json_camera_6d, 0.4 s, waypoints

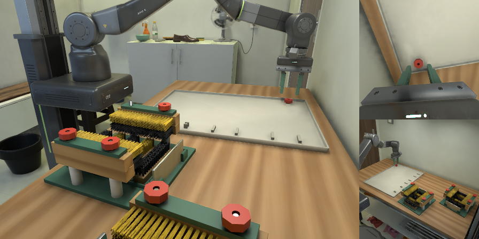R 399 -105 898, 1 92 38, -92 -15 37, 41. Base. Camera 301, -1 -92 -38
{"arm": {"position": [0.399, -0.105, 0.898], "rotation": [-0.402, 0.351, -0.845, -0.916, -0.148, 0.374], "gripper": 0.041}, "base": [0.000, 0.000, 0.000]}

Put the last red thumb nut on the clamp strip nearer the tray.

{"arm": {"position": [0.401, -0.075, 0.908], "rotation": [-0.411, 0.350, -0.842, -0.912, -0.151, 0.382], "gripper": 0.041}, "base": [0.000, 0.000, 0.000]}
